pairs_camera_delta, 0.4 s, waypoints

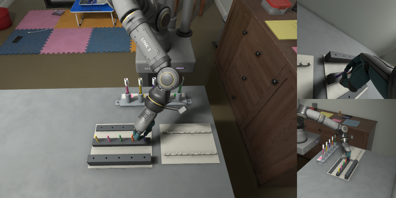R -18 125 604, -5 67 74, -74 48 -48, 0, tips 14 30 90, 16 45 92, 5 36 59. Base. Camera 602, -2 -62 -79

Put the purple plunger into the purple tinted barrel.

position x=+1 y=-40 z=-36 thumb thumb_x=+0 thumb_y=+2 thumb_z=-1 index index_x=+0 index_y=-2 index_z=-1 middle middle_x=+0 middle_y=+0 middle_z=+0 | base forward=+0 left=+0 turn_left=+0.0
